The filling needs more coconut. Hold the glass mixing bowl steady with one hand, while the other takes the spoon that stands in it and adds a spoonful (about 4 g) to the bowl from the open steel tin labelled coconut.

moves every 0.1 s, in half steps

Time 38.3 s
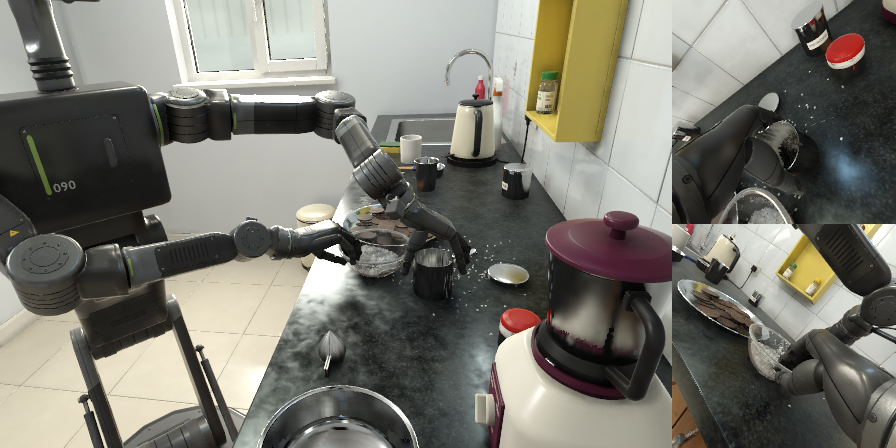C525 R492612449552582524574442535000t515541624i521554626m504557625r488563621l472553609e383578387 L536612432499600500400499499096t515509624i521397625m504397625r487396622l472398603e489548507

hold
hold
hold
Lt500492501i500507500m500506500r500506500l500501501
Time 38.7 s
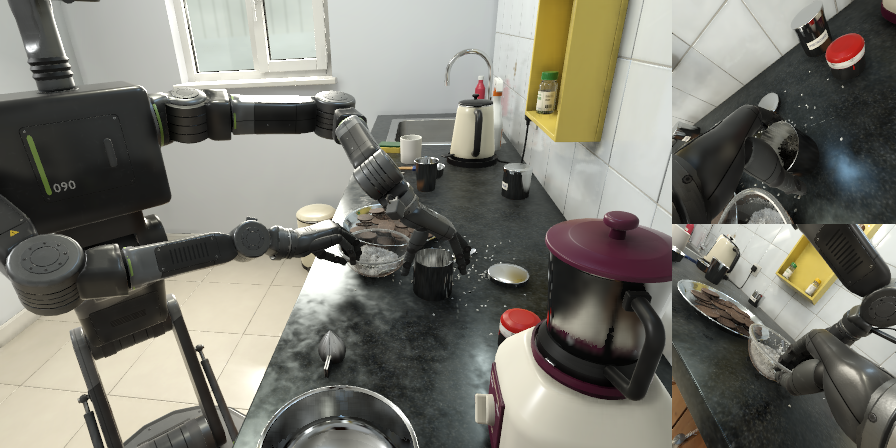C525 R492612449552582524574442535000t515541624i521554626m504557625r488563621l472553609e383578387 L536612432500600500400500499096t515509624i521397625m504397625r487396622l472398603e489548507

Lt500486501i500513500m500511500r500511500l500506503
Lt500486500i500512500m500512500r500512500l500507503
Lt500498500i500499500m500501500r500506500l500507503
Lt500493500i500503500m500503500r500504500l500504502
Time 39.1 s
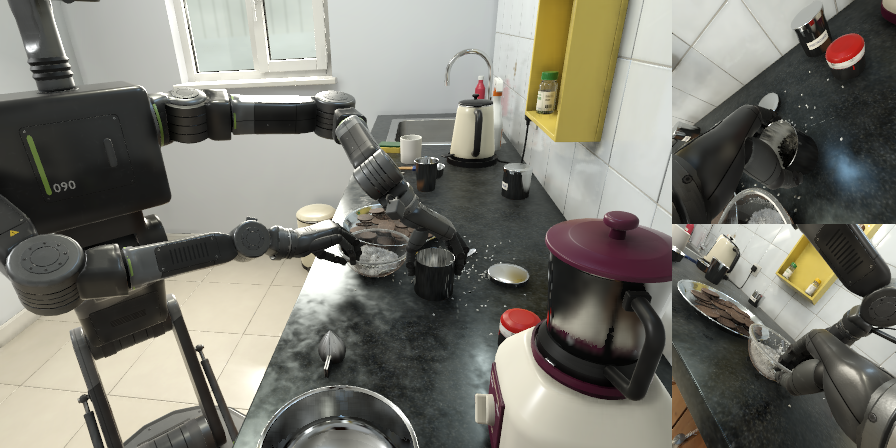C525 R492612449552582524574442535000t515541624i521554626m504557625r488563621l472553609e383578387 L536612432500600500400500499076t515498624i521406626m504406625r487408622l473408608e489548507

Lt501486500i500508500m500504500r500506500l499504501
Lt501476499i500515500m500509500r500503500l499501500
Li500513500r500505500l500504500
Lt501481499m500507500r500504500l500503500
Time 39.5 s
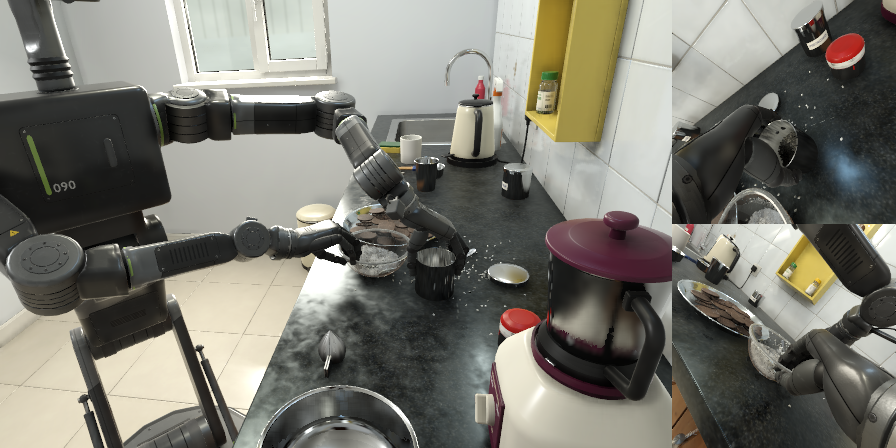C525 R492612449552582524574442535000t515541624i521554626m504557625r488563621l472553609e383578387 L536612432500600500400500499069t515493625i521409625m504409625r487413622l473412609e489548507

Lt501483499
Lt501484499i499512500m500506499
Lt501485499i499511500
Lt500486499i499510500
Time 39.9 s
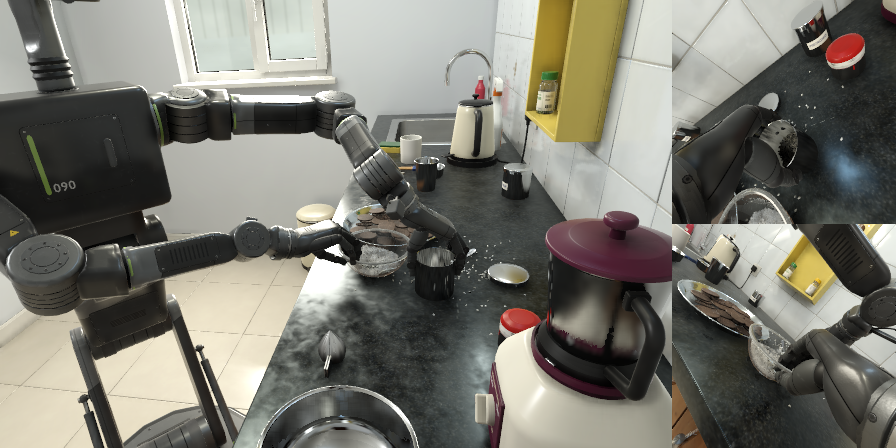C525 R492612449552582524574442535000t515541624i521554625m504557625r488563621l472553609e383578387 L536612432500600500400500499069t515493625i521410625m504410625r487416622l472414609e489548507

Rt507526488 Lt500487499m500504500
Li500508500
Lt500489500
L498496498t500492500i500506500m501503500
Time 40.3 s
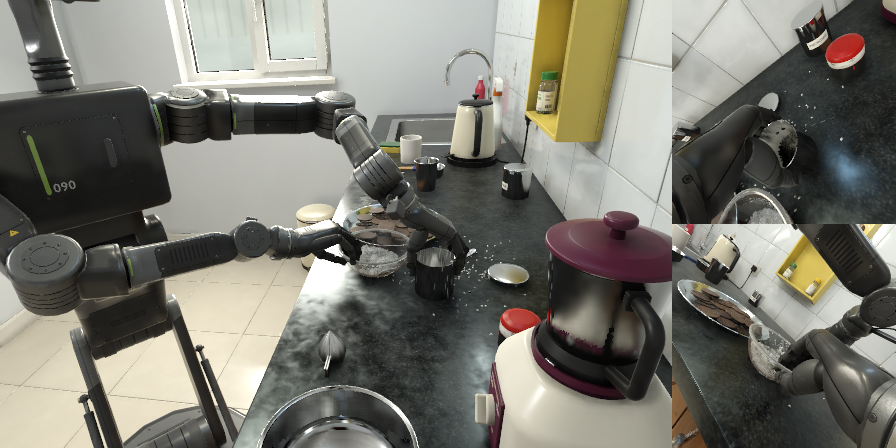C525 R492612449552582524574442535000t515541624i521554626m504557625r488563621l472553609e383578387 L536612432500600500400500499069t515494624i521410625m504410625r487416622l472414609e489548507

L499496494t500494500i500505500m501502500
L502496489
L504496483t500494500
L507496476
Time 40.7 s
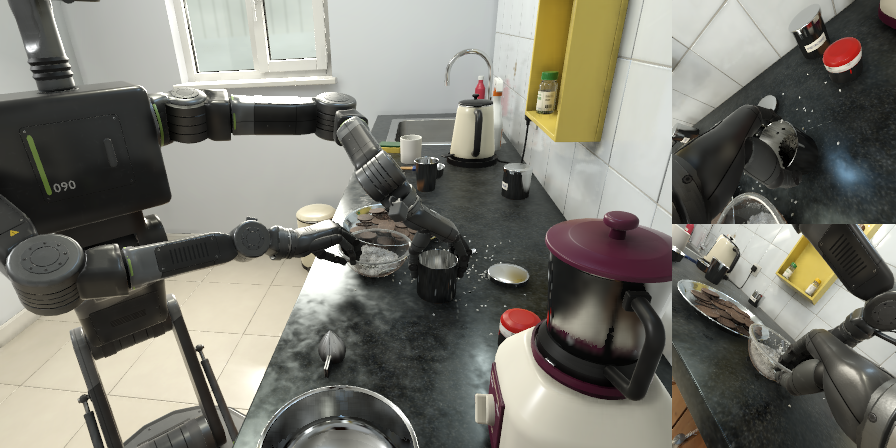C525 R492612449552582524574442535000t515541624i521554625m504557625r488563621l472553609e383578387 L537612429499600500400499499070t515495624i521410625m504410625r487416622l472414609e490549505

L510496473
L510496473
L509496474
L507496478t501494500
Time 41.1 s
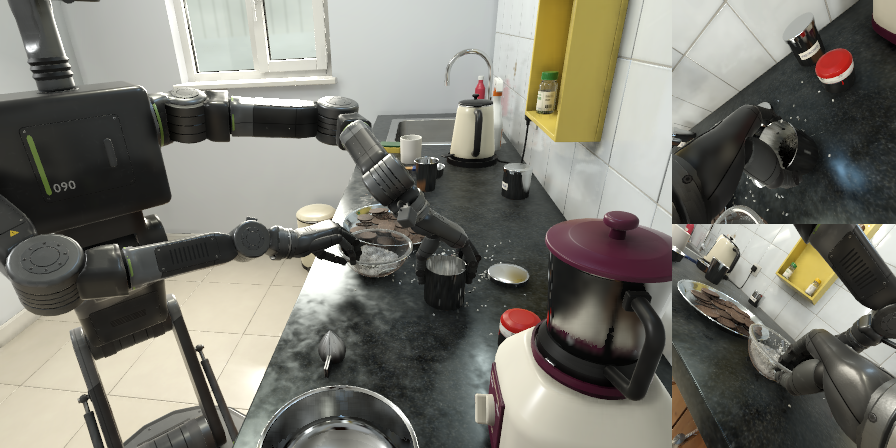C525 R492612449552582524574442535000t515541624i521554626m504557625r488563621l472553609e383578387 L540612423499600500400499499070t515495624i521410625m504410625r487416622l472414609e491550499

L504496483
L502496491
L499496496
hold
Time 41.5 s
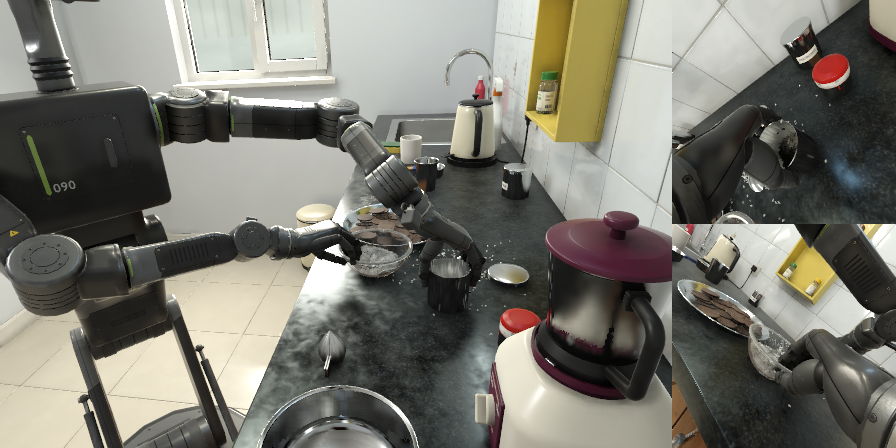C525 R492612448552582524574442535000t515541624i521554625m504557625r488563621l472553609e383578387 L541612422499600500400499499070t515495624i521410625m505410625r487416622l472414609e491550496

hold
hold
Li499504501m500501500
hold
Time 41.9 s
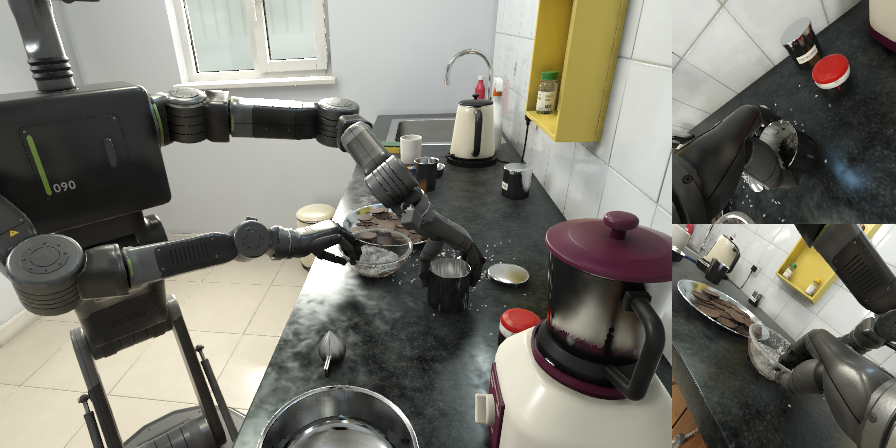C525 R492612448552582524574442535000t515541624i521554625m504557625r488563621l472553609e383578387 L541612422500600500400500499070t515495624i521410625m504410625r487416622l472414609e491550496

Lt500497500i500502500
L498496500t500501500i500500499m500501500
Li500499499m500499500r500499500l500499500
Lt500502500i500498500m500498500r500498500l500498500
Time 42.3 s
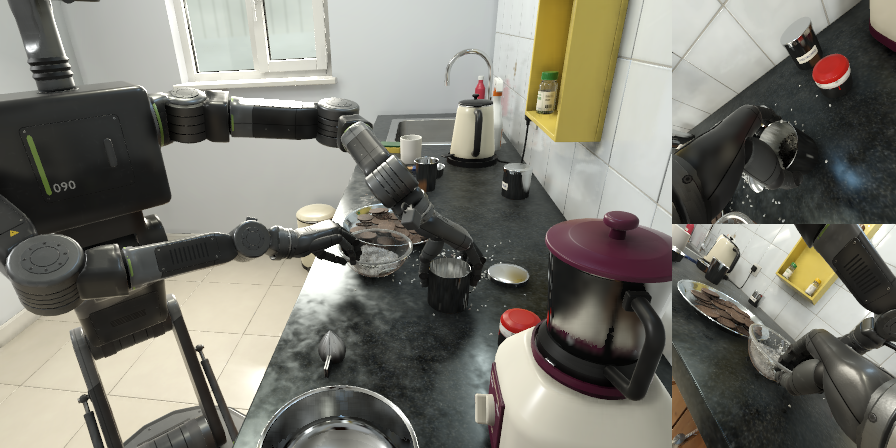C525 R492612448552582524574442535000t515541624i521554625m504557625r488563621l472553609e383578387 L541612422500600500400500499073t515497624i521409625m504409625r487416622l472413609e491550496

Lt500502500i500498500m500497500r500497500l501499500
Lt500503500i500497500m500497500r500496500l500498500
L496496501t500508500i500493500m500492500r500488500l500490497
Lt500512500i500488500m500487500r500483500l499485494
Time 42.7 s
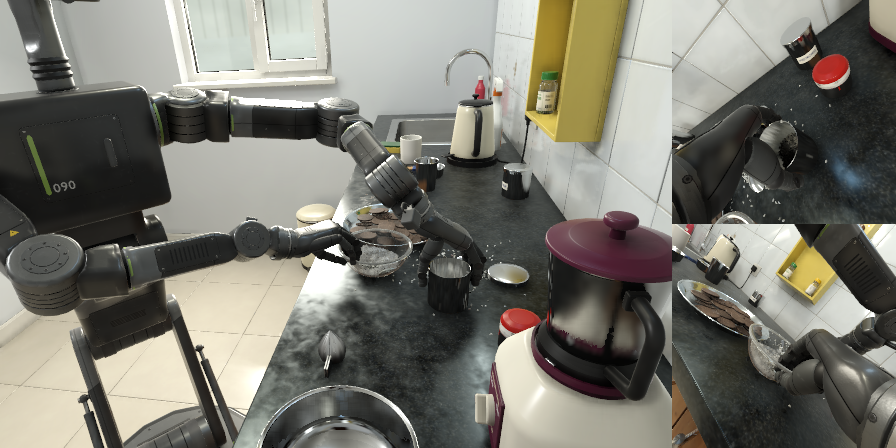C525 R492612448552582524574442535000t515541624i521554625m504557625r488563621l472553609e383578387 L541611421500600500400500499080t515500624i521405625m504405625r487410622l472409608e491550496

Lt500510499i500491500m500490500r500487500
Lm500495500r500492500
Lr500497500
Lt500501500
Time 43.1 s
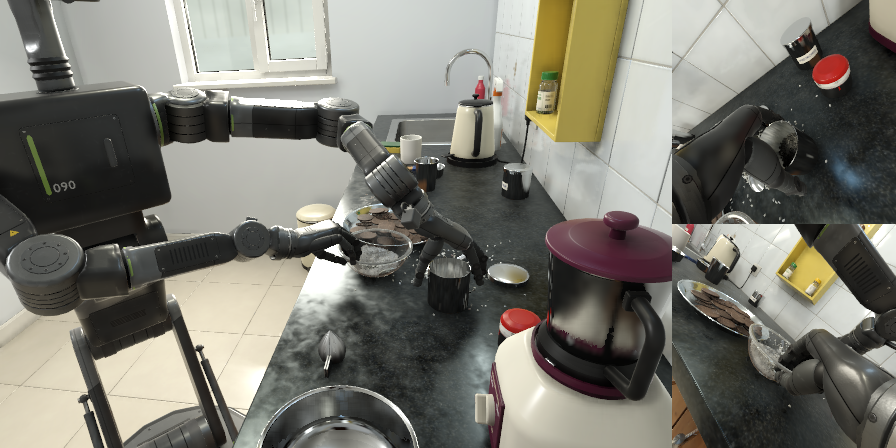C525 R492612448552582524574442535000t515541624i521554626m504557625r488563621l472553609e383578387 L541611422500600500400500499096t515510623i521396625m504395625r487396622l472400605e491550496

hold
hold
hold
hold
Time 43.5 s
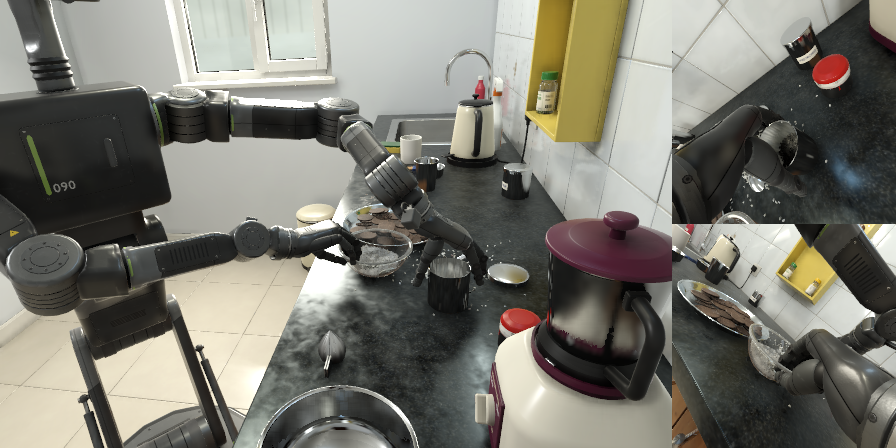C525 R492612448552582524574442535000t515541624i521554626m504557625r488563621l472553609e383578387 L541611422500600500400500499096t515511623i521396625m504395625r487396622l472400604e491550496

hold
hold
hold
hold
L498490500
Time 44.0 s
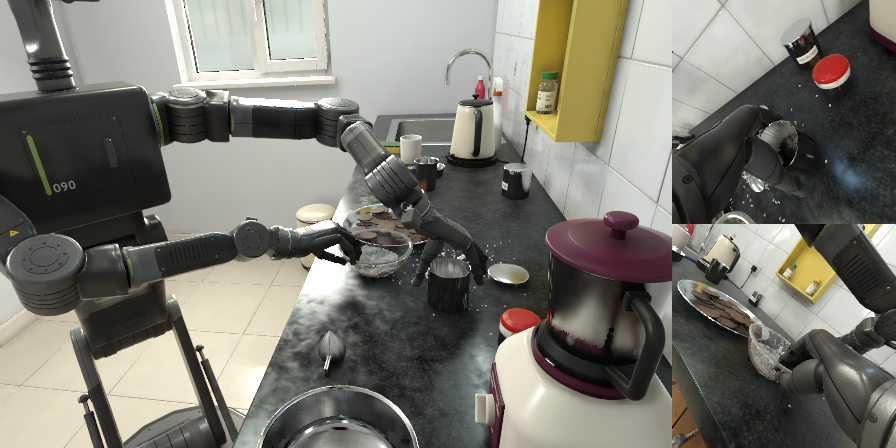C525 R492612448552582524574442535000t515541624i521554625m504557625r488563621l472553609e383578387 L541611422500600500400500499096t515511623i521396625m504395625r487396622l472400604e491550496

L498478500
L496462501
L496446499
L499438504500504498500
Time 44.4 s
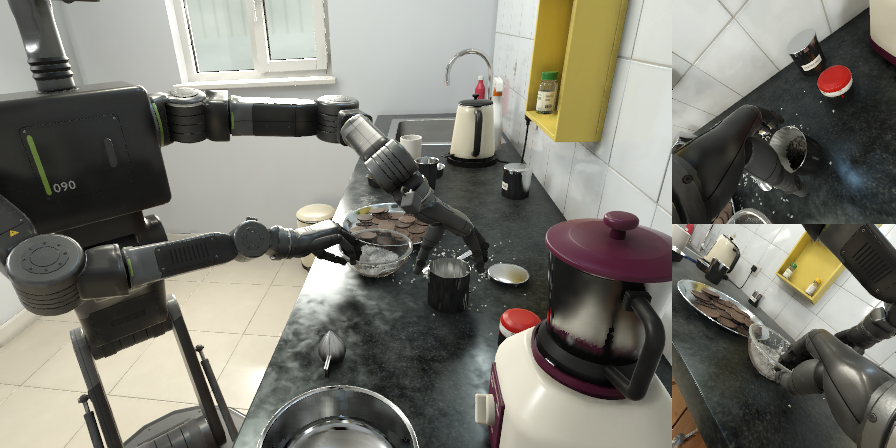C525 R492612448552582524574442535000t515541624i521554626m504557625r488563621l472553609e383578387 L541603421500600500400500500096t515511623i521396625m504395625r487396622l472400604e491548497

L503442512500510498500
L509450525500518500500
L516460535500526500500
L522466546500532500500
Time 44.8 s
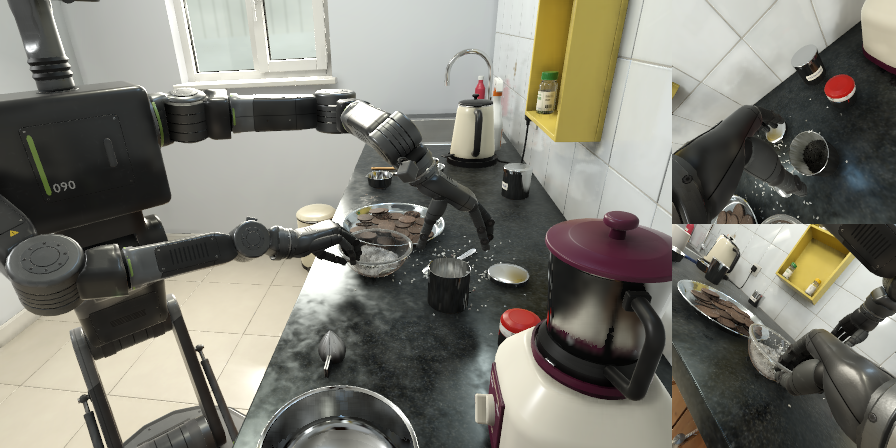C525 R492612448552582524574442535000t515541624i521554625m504557625r488563621l472553609e383578387 L544594427500600500401500514096t515511623i521396625m504395625r487396622l472400604e490545504

L523472550500536500500
L524480552500538500500
L524492552500536500500
L524502552498536500500
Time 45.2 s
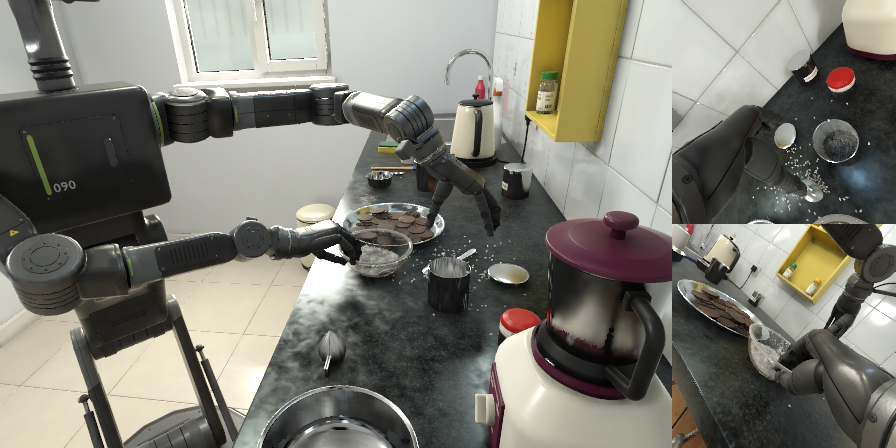C525 R492612449552582524574442535000t515541624i521554626m504557625r488563621l472553609e383578386 L549591437500600500407500537096t515511623i521396625m504395625r487396622l472400604e487543515

L526506554498536500500
L526506554500536500500
L524506554500538498500
L524508552500538498500
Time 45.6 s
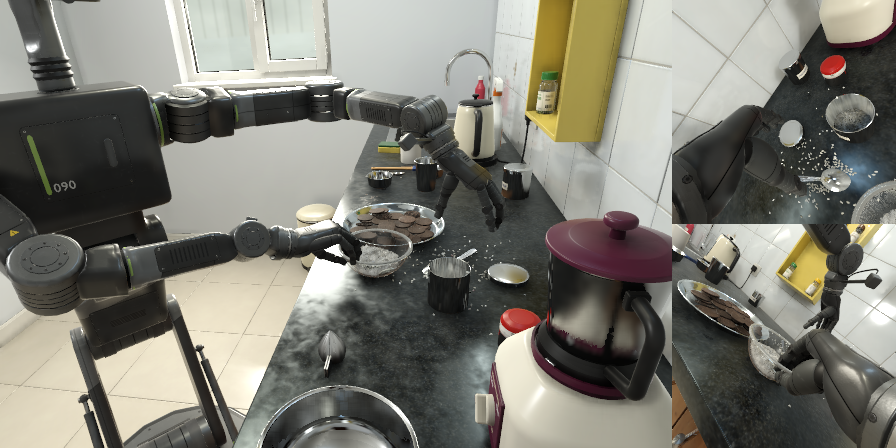C525 R492612449552582524574442535000t515541624i521554626m504557625r488563621l472553609e383578386 L555593449500600499423500563096t515511623i521396625m504395625r487396622l472400604e484542522

L525508556500536500500
L521512551500536500500
L521518549500534500500
L519528541502530500500
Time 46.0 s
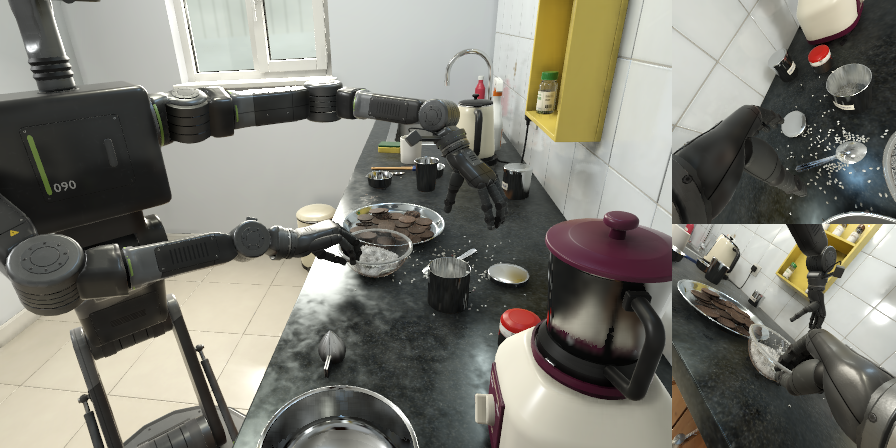C525 R492612449552582524574442535000t515541624i521554626m504557625r488563621l472553609e383578386 L560597460499600499440500580096t515511623i521396625m504395625r487396622l472400604e483542524

L513538532500526500500
L507542523500520498500
L505534515500512498500
L502520510502508500500
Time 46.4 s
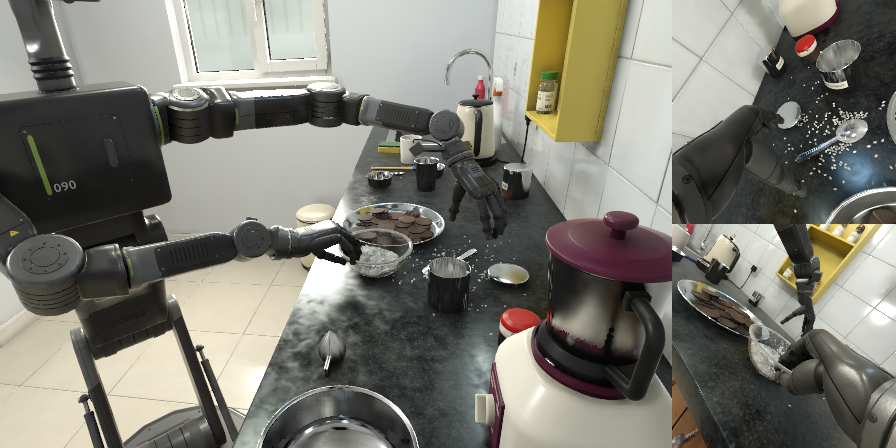C525 R492612449552582524574442535000t515541624i521554626m504556625r488563621l472553609e383578386 L563605464500600499451501587096t515511623i521396625m504395625r487396622l472400604e484544521

L498506502
hold
hold
Rt508525488m500494497r500497499l501500500
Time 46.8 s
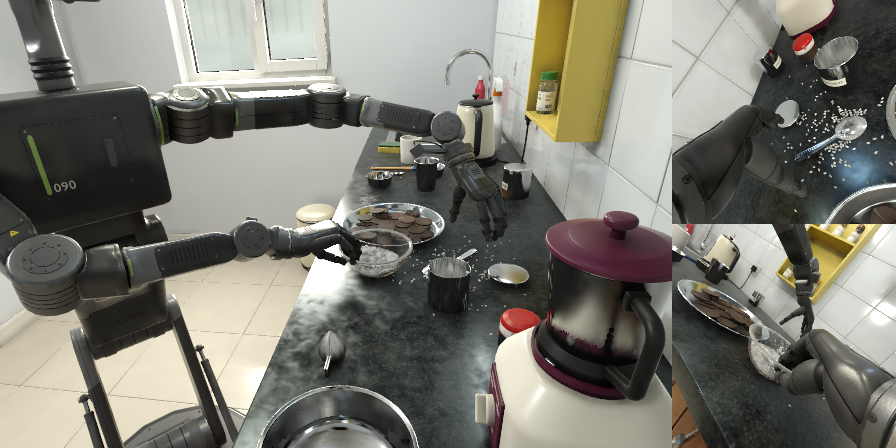C525 R492612449552582524574442535000t515541624i521554626m504556625r488563621l472553609e383578386 L563606465500600500452500588096t515511623i521396625m504395625r487396622l472400604e485545521

hold
hold
Li499499500m500508500r500502500
Lt500501500i497499500m500534493r500524499l500507503
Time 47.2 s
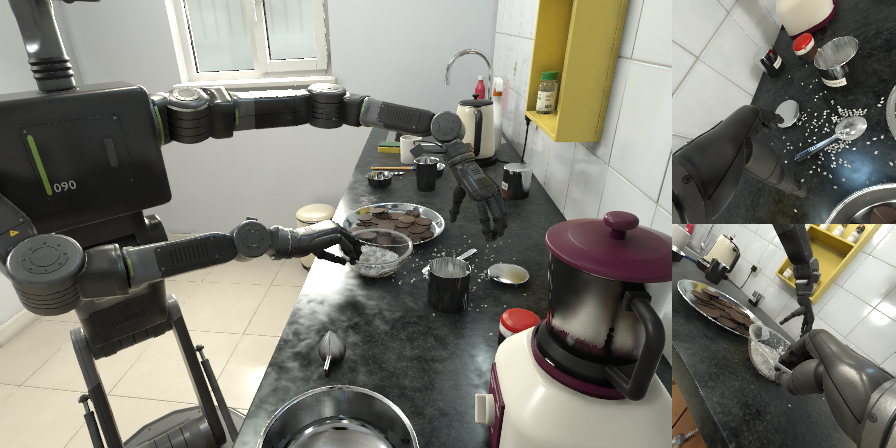C525 R492612449552582524574442535000t516541624i521554626m504557625r488563621l473553609e383578386 L563606465500600500452500588096t515511623i521395625m504400625r487397622l472400604e485545521

Li495499499m501555471r501554482l503535502
Li495499499m502550455r502559457l507559481
Lt500501500m502528461r503539451l506551456
Lm501508479r502513465l504526455
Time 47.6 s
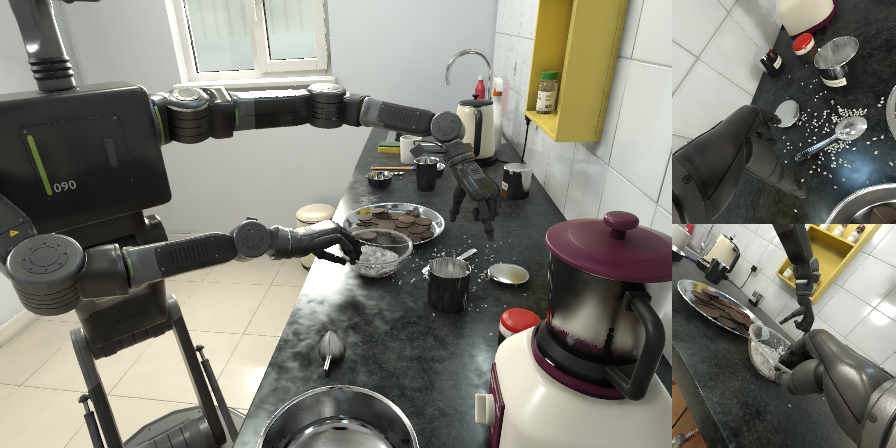C525 R492612449552582524574442535000t516541624i521554626m504557625r488563621l473553609e383578386 L563606465500600500452500588072t515512623i515394624m506456581r490460577l479462578e485545521

Lm500502493l500504474
Rt507525488l499500500 Lm500500495l500499491
Lm500500496r500500498
Lr500499496l500499497
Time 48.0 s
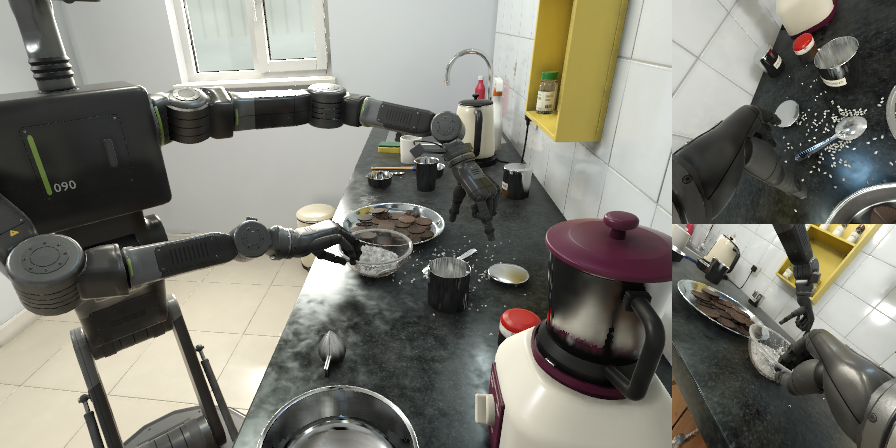C525 R492612449552582524574442535000t515541624i521554626m504557625r488563621l472553609e383578386 L563606465500600500452500588072t515512623i515394624m506457576r490460570l479461561e485545521

Lr500500498
Lr500500498
Lr500500499
hold
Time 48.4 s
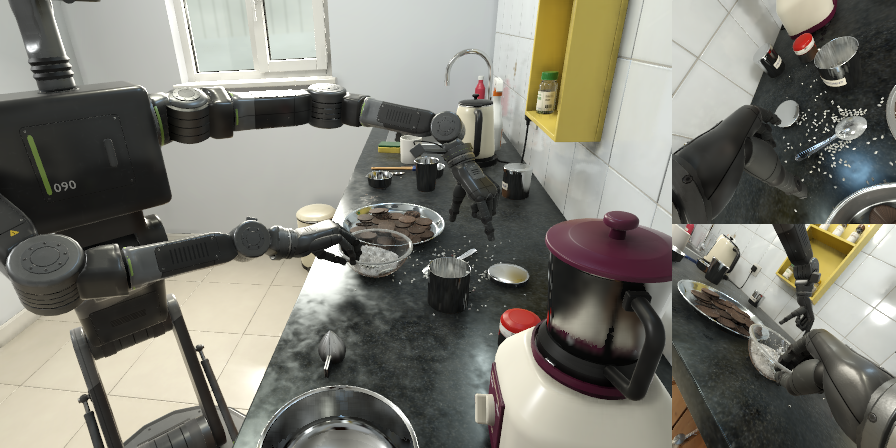C525 R492612449552582524574442535000t515541624i521554626m504557625r488563621l472553609e383578386 L563606465500600500452500588072t515512623i515394624m506457575r490460567l478461560e485545521

hold
hold
hold
hold
